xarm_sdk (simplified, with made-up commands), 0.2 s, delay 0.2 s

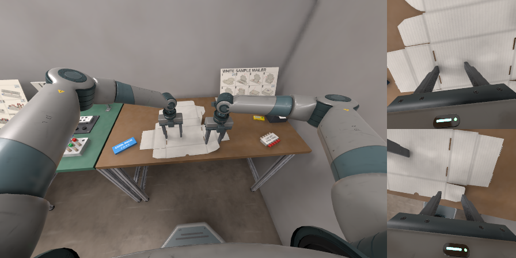R 562 -144 64, 0 9 -100, 6 -99 -9, 64. L 659 83 15, 0 0 -100, 6 -100 0, 81. Base. Head -4 47. Camera 131 -5 645, 67 -5 -74, -7 -100 0
right.set_servo_cartesian([561.8, -144.0, 63.7, -174.9, -0.3, 3.4])
right.set_gripper_position(423)
left.set_servo_cartesian([659.2, 83.2, 14.8, -179.9, -0.2, 3.3])
left.set_gripper_position(535)
base.move(0.0, 0.0, 0.0)
head.move(-4.0, 47.5)

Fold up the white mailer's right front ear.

right.set_servo_cartesian([563.8, -158.2, 24.7, -172.2, -0.2, 3.4])
left.set_servo_cartesian([659.1, 83.5, -0.1, -179.9, -0.2, 3.4])
left.set_gripper_position(534)
base.move(0.0, -0.1, 0.0)
